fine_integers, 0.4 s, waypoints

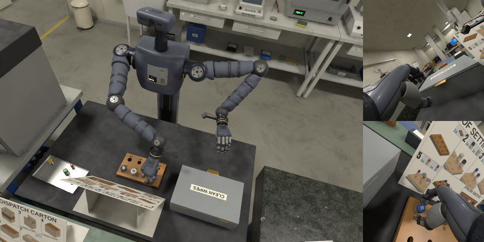R 606 140 852, 0 2 -100, 98 -20 0, 35, tips 15 22 124, 24 72 126, 7 71 125, -10 41 63, -22 40 56. L 397 440 957, 70 15 -70, -68 -15 -72, 50, tips 15 -15 124, 21 -79 126, 4 -79 125, -12 -80 122, -27 -82 110. Base. Camera 1116 363 2005, -62 -12 -77, -27 96 6
60597,14024,85221,-24199,-19853,-195,3450,1497,2177,12387,2410,7167,12557,660,7087,12494,-1019,4122,6265,-2215,3957,5601,39715,43980,95708,-18975,15358,-6539,4956,1460,-1452,12434,2113,-7926,12571,431,-7890,12529,-1238,-8001,12179,-2738,-8208,10956,0,0,0

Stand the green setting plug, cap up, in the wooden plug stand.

60605,14056,85393,-24194,-19856,-193,3448,1560,2211,12389,2465,7180,12556,711,7104,12488,-1015,4013,6562,-2092,3964,5908,39708,43998,95731,-18944,15387,-6449,4947,1477,-1506,12434,2110,-7945,12572,434,-7898,12526,-1235,-8020,12181,-2730,-8213,10956,-1,0,12
